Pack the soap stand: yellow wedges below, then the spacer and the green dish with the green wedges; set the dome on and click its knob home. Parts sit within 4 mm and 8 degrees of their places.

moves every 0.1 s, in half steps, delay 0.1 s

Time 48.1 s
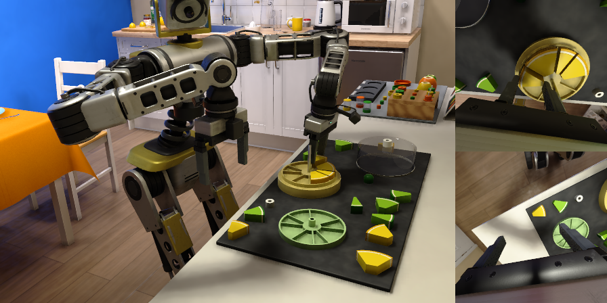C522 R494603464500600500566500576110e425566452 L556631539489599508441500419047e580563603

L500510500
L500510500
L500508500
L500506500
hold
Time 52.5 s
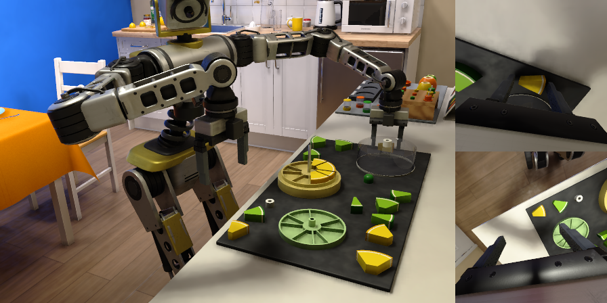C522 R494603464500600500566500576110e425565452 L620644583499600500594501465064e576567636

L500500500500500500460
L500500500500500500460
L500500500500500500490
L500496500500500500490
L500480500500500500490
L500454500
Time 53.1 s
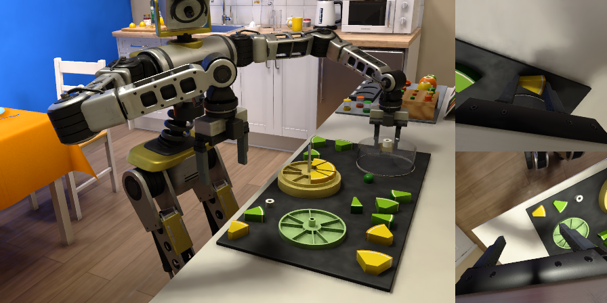C522 R494603464500600500566500576110e425566452 L620643583499600500594501465047e576566636

L500422500
L499398498500506500500
L491384495500526500500
L479380489500550500500
L464384480500574500500
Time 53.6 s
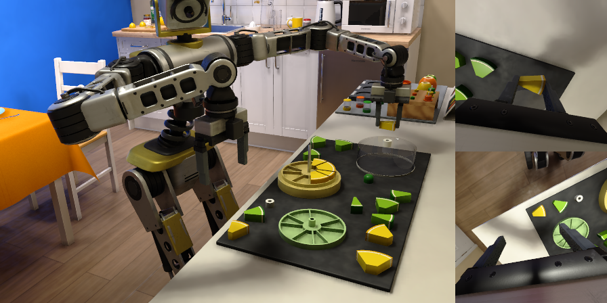C522 R494603464500600500566500576110e425565452 L619618582500600499588500453047e574559640

L451394472501592502500
L433408463501600502500e500468490
L423418456500602500500e500468487
L412432452500602500500e502474483
L405444447500602500500e504476476
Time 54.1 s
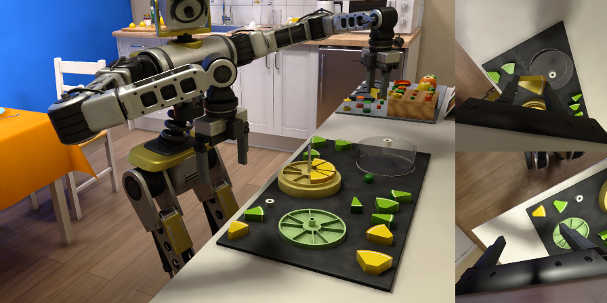C522 R494603464500600500566500576110e425566452 L602592573500600500520500402047e574552637

L400458443498602501500e505474468
L396468441500600503500
L395482440500600503500
L394494438498602501500
L394506438498602501500
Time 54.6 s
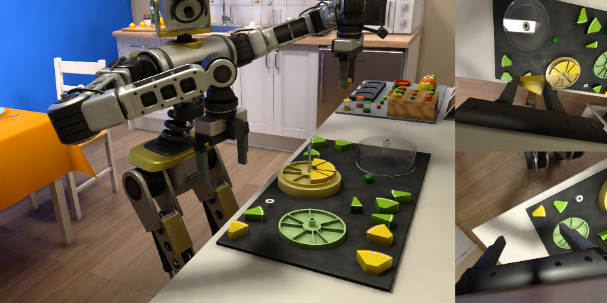C522 R494603464500600500566500576110e425566452 L575583558500600500432500427047e576546626

L395518440498600501500
L398534440500600503500e505494422
L403548441498600501500e505506418
L414566448498594501500e503522419
L427584455498582501500e501538423
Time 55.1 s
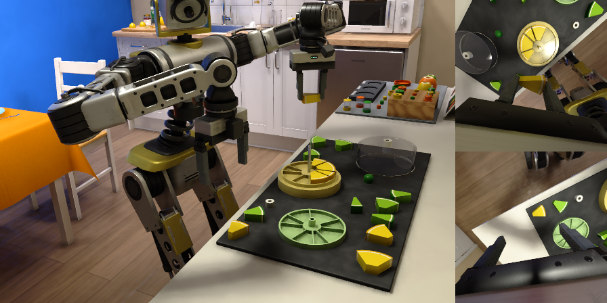C522 R494603464500600500566500576110e425566452 L548592542500600500401500512047e578547605

L453604466498558501500e503548445
L477616477498534501500e504556466
L494616489e504558482
L504606495e503554490
L505578496
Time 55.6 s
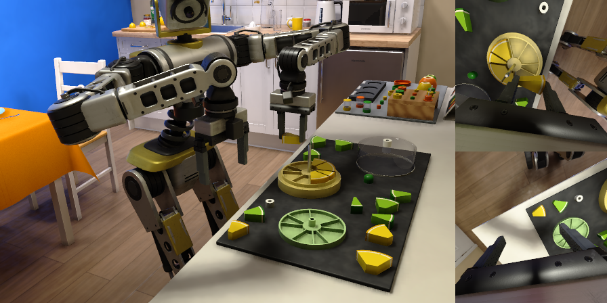C522 R494603464500600500566500576110e425565452 L539620535499600500412499548047e579561595

L504550499500500500500
L503528500
L502512499
L500504500
hold
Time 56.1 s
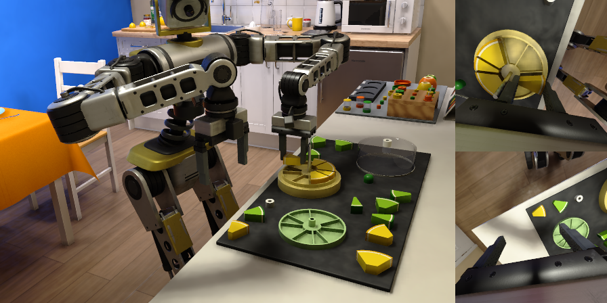C522 R494603464500600500566500576110e425565452 L540630535500600500412499548047e579565595

hold
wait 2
L501508502
L502516503
L501520502
L502518499
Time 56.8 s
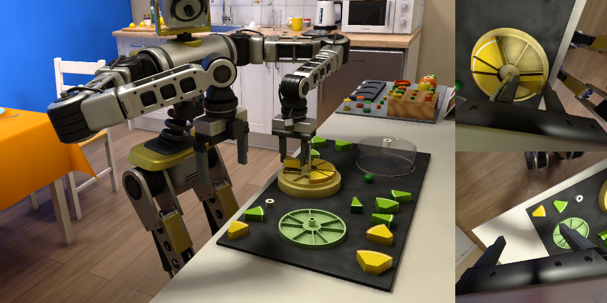C522 R494603464500600500566500576110e425565452 L540633535499600500412499548047e579566595

L500514500
L500512500
L500510500
L500508500
hold
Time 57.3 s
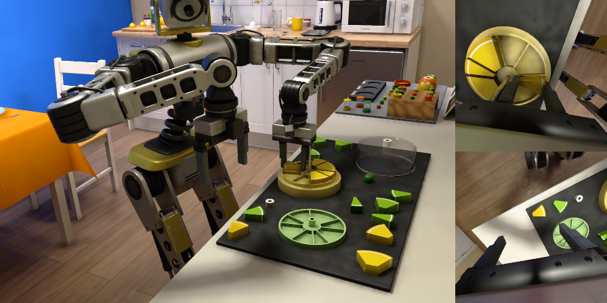C522 R494603464500600500566500576110e425565452 L540636535500600500412499548047e579568595

hold
L500500500500500500510
L500500500500500500505
hold
hold
L500498500
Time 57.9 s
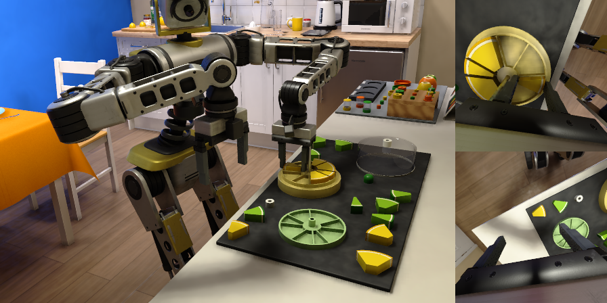C522 R494603464500600500566500576110e425565452 L540636535500600500412500548052e579568595

L498480501
L498458504
L502432509
L509416518
L532418544
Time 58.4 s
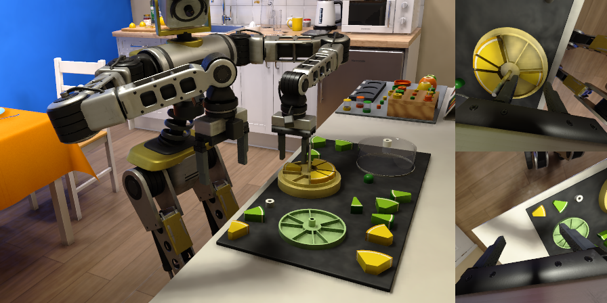C522 R494603464500600500566500576110e425565452 L540625537500600500412500548052e579561598

R501502502 L556432568
R506518508500498500500 L571452584
R511540514500496500460 L576466588
R516574518500490500460 L577476590
R518598519500486500460 L580482593
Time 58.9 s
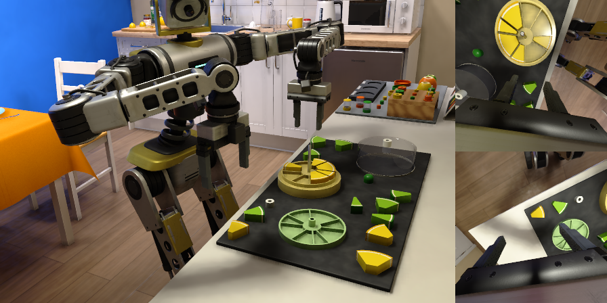C522 R496609466500600500564500577090e427568452 L557610556500600500412500548052e578558629

R515606519500486500500 L580488593
R512598516499488498500 L581490591
R507576509 L580494590
R502550503 L575496586
R502526499500500500500 L560498570
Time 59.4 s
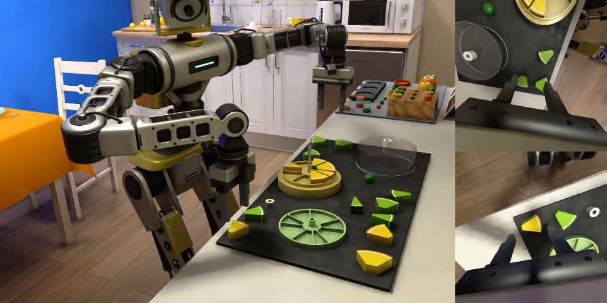C522 R499633470500600500556500583066e429577453 L578607581499600500412500548052e567562654

R500512500 L545500551
L525500526
hold
L500500500
hold
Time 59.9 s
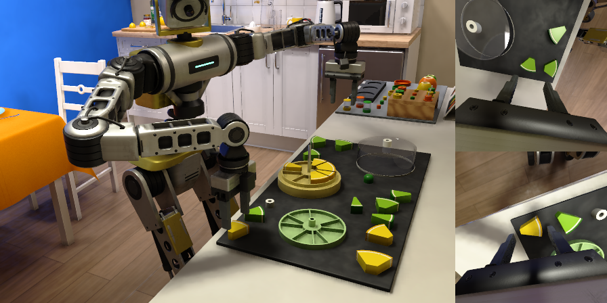C522 R499636470500600500556500583066e429578453 L586607590499600500412499548052e563563658

R500502500
R502512499
R502526499
R502530499
R502528499
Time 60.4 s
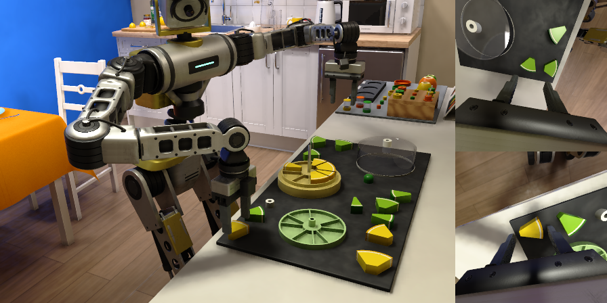C522 R499640469500600500556500583066e429579454 L586607590500600500412500548052e563563658

R500520500
R498512501
R500506500
R500502500500500500460
R500500500500500500460
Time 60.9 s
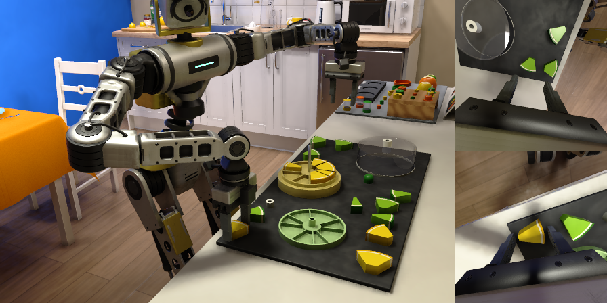C522 R499643469500600500556500583061e429581454 L586607590500600500412500548052e563563658

R500500500500500500460
R500500500500500500490
R500496500500500500490
R501476502500502500490
R504452502500512500500
R513428513500542500500
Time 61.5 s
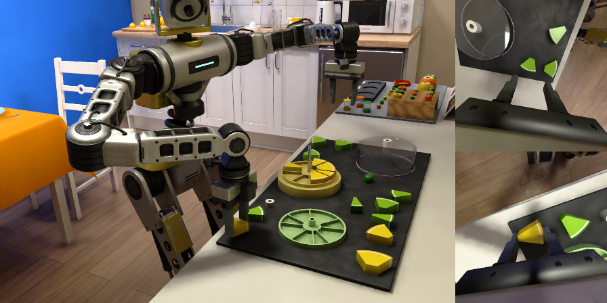C522 R500638470500600500559500581048e429579454 L586607590500600500412500548052e563563658

R522416526500576500500
R535422539500596500500
R543436545500606500500e563482499
R549450553500610500500e571484503
R553458558500610500500e575488508
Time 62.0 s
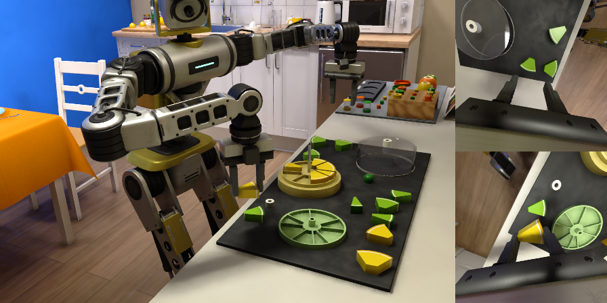C522 R509619480500600500600500508048e443574453 L586607590500600500412500548052e563563658

R555468561502608499500
R558476561502610499500
R559484563500610500500e581490526
R559490566500610500500e579476530
R560498567500610500500e574478534
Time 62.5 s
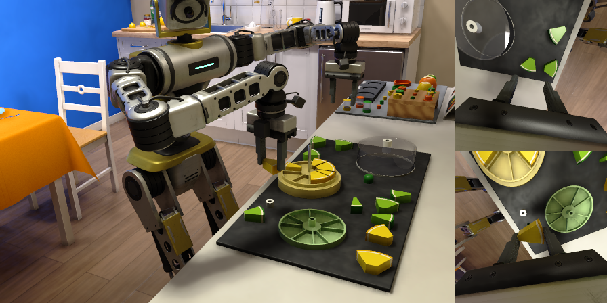C522 R525613497500600500559500420048e465571459 L586607590500600500412500548052e564563658

R559504566502610499500e569488537
R557512564500608497500e570500544
R557520564499606498500e565514548
R555540561500592500500e559524550
R550560555500570500500
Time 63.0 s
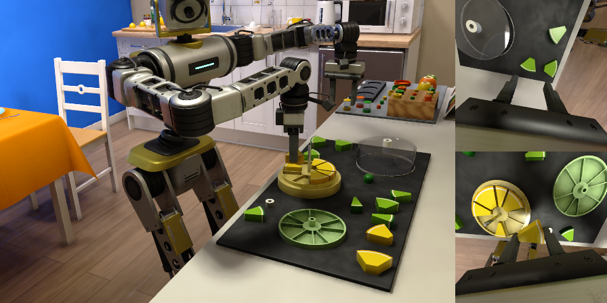C522 R540618515500600500468500405048e483572472 L586607590500600500412500548052e564563658

R530562535500540500500
R511550514
R501532502500502497500
R500516500
hold
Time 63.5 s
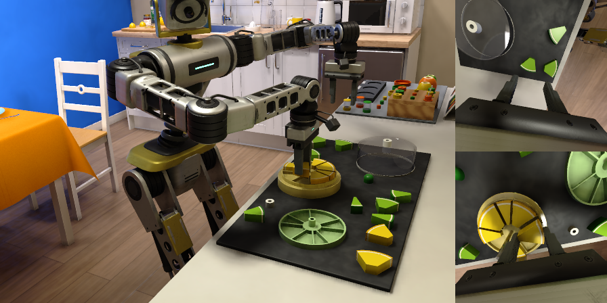C522 R544630519500600500452500412048e486578476 L586607590500600500412500548052e564563658

R499500498
R499500498
hold
hold
R500508500
R500516500
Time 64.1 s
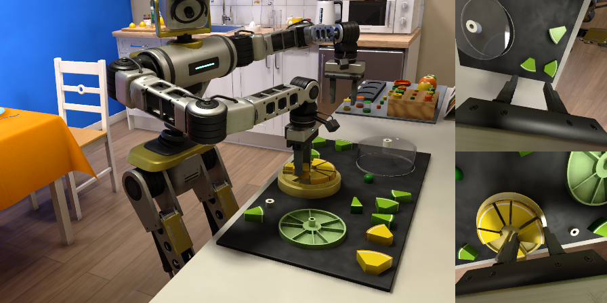C522 R544630519500600500452500412048e486578476 L586607590500600500412500548052e564563658

R500520500500502500500
R498518501
R498516501
R500514500
R502510499
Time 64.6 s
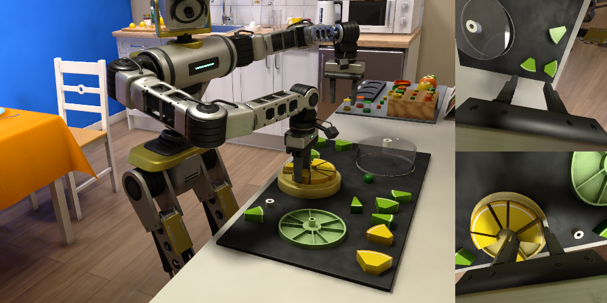C522 R544635519500600500451500413048e486580476 L586607590500600500412500548052e564563658

R500508500
R500504500
hold
hold
R500502500500500500510
R500502500500500500505
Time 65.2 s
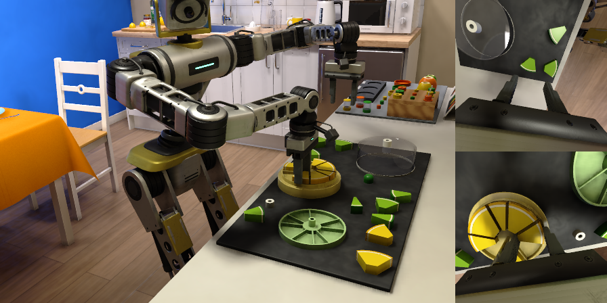C522 R544636520500600500451500413052e486581476 L586607590500600500412500548052e563563658

hold
hold
R500492500
R499474498
R503448490
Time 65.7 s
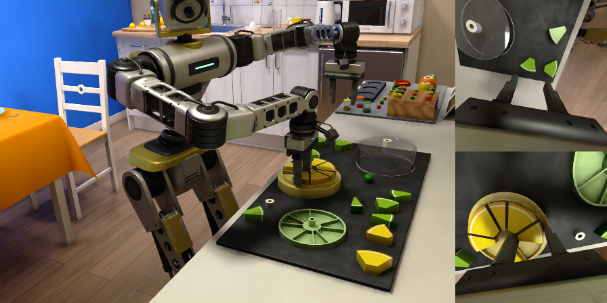C522 R544635519500600500451500413053e486579476 L586607590500600500412500548052e564563658

R506424478
R508410468
R511404461
R512416460
R512440463
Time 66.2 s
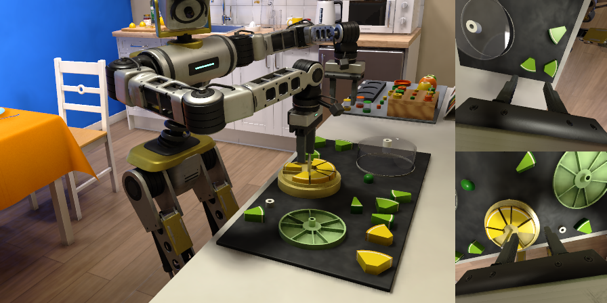C522 R546613512501600500451500413053e485568474 L586607590500600500412500548052e564563658

R508466474
R503488488
R500498497
hold
hold
B500500504
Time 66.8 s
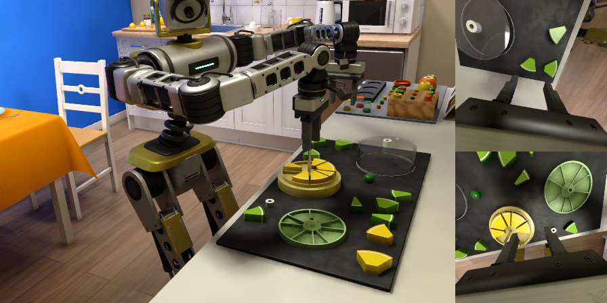C522 R547607507500600500451500413053e485565473 L586607590500600500412500548052e563563658

B500500514
B500500529
R501500502 L500500503 B500500544
R502500503 B500500556
L500500503 B500500565
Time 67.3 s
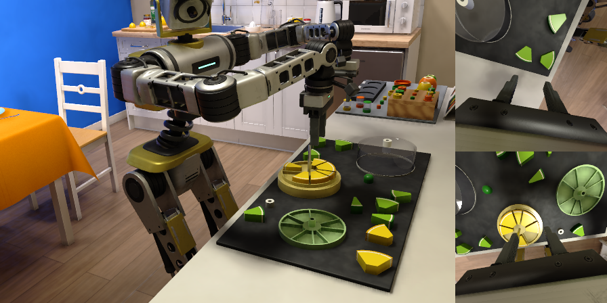C522 R555607519500600500462500407053e498565477 L583607606500600500407500537052e553563670

R501500502500498500500 B500500570
B500500572
B500500569
B500500563
B500500554
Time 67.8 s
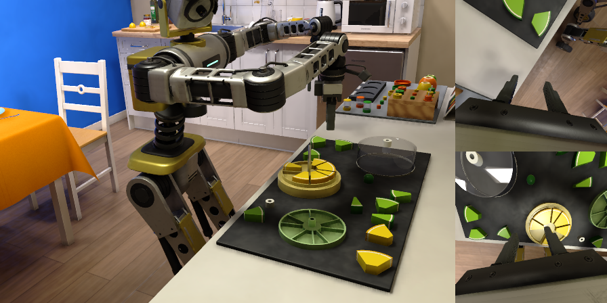C522 R567607546500600500488500401053e522565491 L571607636500600500401500512052e525564691

R499500498 B500500542
B500500528
R500500497 L502500499 B500500512
R500500497500502500500 L502500496
R500500497
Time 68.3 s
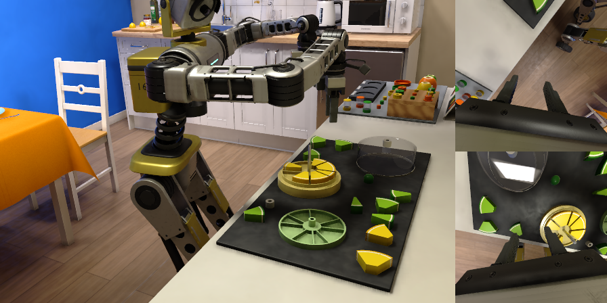C522 R569607555500600500497500400053e529565496 L566607646500600500400500503052e515563696

L500500500
hold
hold
hold
R498500478
R499500453500502500500
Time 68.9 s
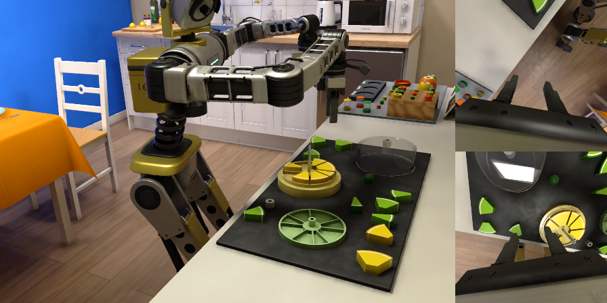C522 R569607554500600500496500400053e529565495 L566607646500600500400500503052e515563696

R500502422500504500500
R500504399500506500500
R498506383500510500500
R496508377500512500503
R497510376500512500500
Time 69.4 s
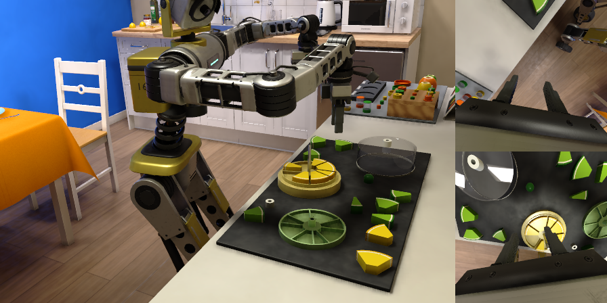C522 R569608529501600500490500401053e519567476 L566607646500600500400500503052e515563696

R498512377498512501504
R498514377498512501500
R497514376500512500504
R497516376500512500500
R498518377500514500500
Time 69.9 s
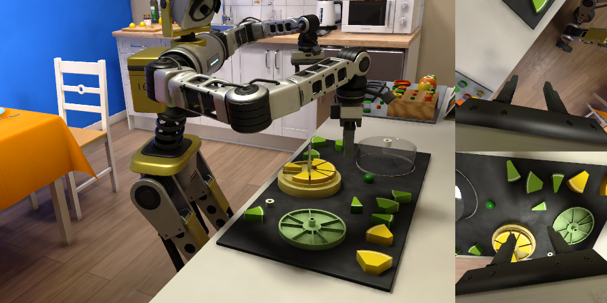C522 R568611496500600500479500402064e504568461 L566607646500600500400500503052e515563696

R498520377500514500500
R498522377498512501500
R498526377498512501500
R498530380500512500500
R496534381499512498500
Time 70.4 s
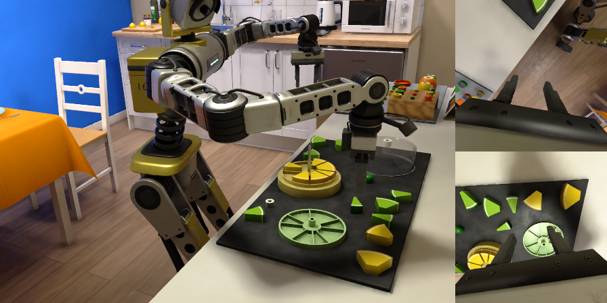C522 R568617463500600501467500406064e496570456 L566607646500600500400500503052e515563696

R497540386499510498500
R500554402497508500500
R501564426
R501556459499502498500
R502542486
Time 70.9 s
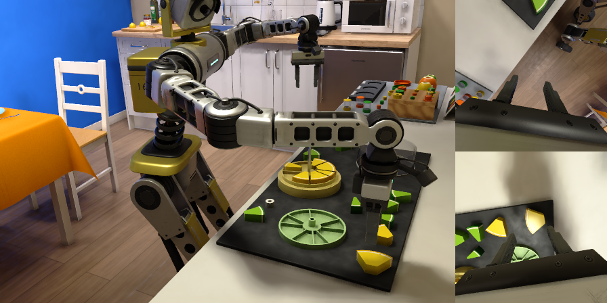C522 R567631437500600500461500408064e498574457 L566607646500600500400500503052e515563696

R503524500
R501512502
R501504502
hold
hold
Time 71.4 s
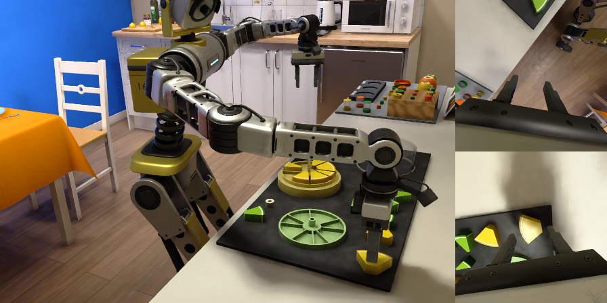C522 R568635437501600500460500408064e499576458 L566607646500600500400500503052e515563696

R500500500
R500502500
R500514500
R500526500
R500530500
R500528500
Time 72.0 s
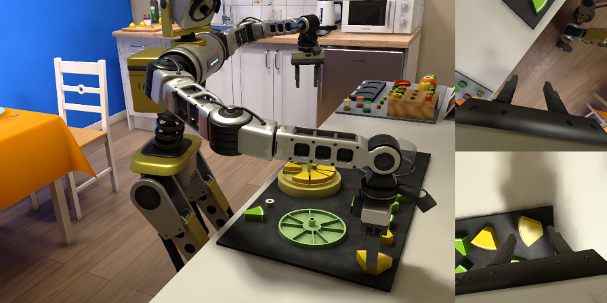C522 R568640436500600500460500408064e499578458 L566607646500600500400500503052e515563696

R500520500
R500512500
R501506502
R501502502500500500460
R500500500500500500460
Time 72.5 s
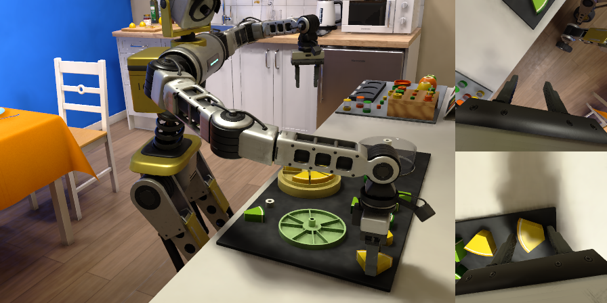C522 R568643437500600500460500408048e499579459 L566607646500600500400500503052e515563696

R500500500500500500460
R500500500500500500490
R500496500500500500490
R500476500500500500490
R499450506500498500500
R496418521500494500500
R492398542501490502500
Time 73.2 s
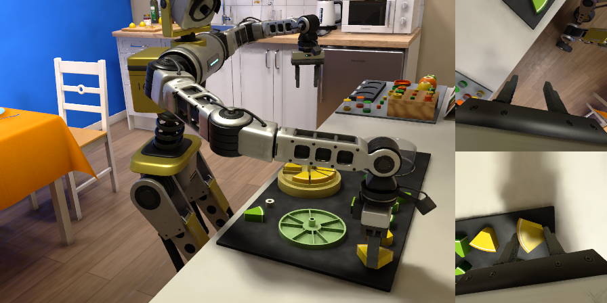C522 R568636438500600500461500408048e497575457 L566607646500600500400500503052e515563696

R487398568501484502500
R482410590501480502500
R477426607501478502500
R477440617501476502500
R477452624501476502500e503482500
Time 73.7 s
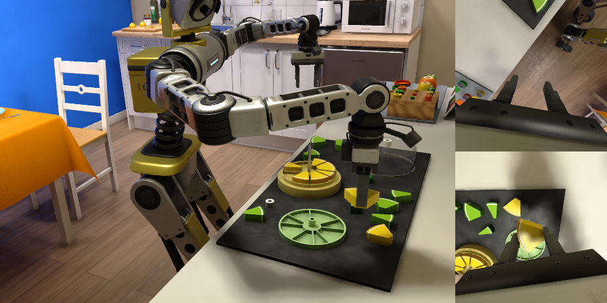C522 R563612459500600499477500403048e492568453 L566607646500600500400500503052e515563696

R475462628501478502500
R474470629501478502500
R475476631503476500500
R475484634501476502500
R474490636501476502500e547484532
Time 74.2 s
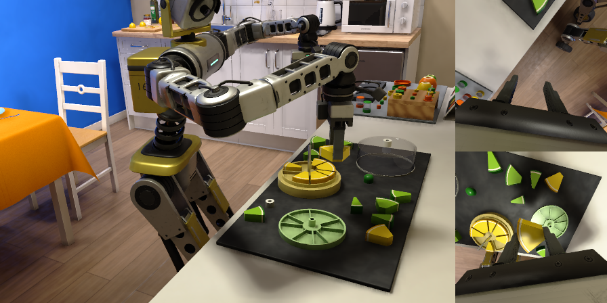C522 R556603493501600500499500400048e498565457 L566607646500600500400500503052e516564696

R475496634501478502500e551476536
R473502632503478500500e556480545
R473514632501478502500 Le500502500
R477522627500482500500
R480538604502488499500
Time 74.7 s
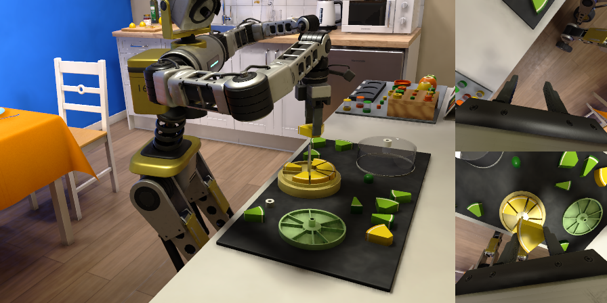C522 R549604529500600499519499402048e514561470 L566607646500600500400500503052e516563696

R485558575503492500500
R494582535
R499598506
R501584494
R501556494
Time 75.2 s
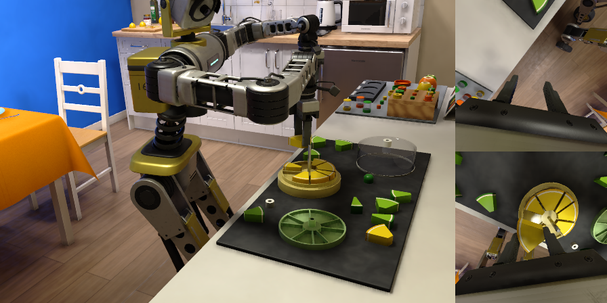C522 R547624541499600500524500403048e518572475 L566607646500600500400500503052e515563696

R500530497
R502516499
hold
hold
hold
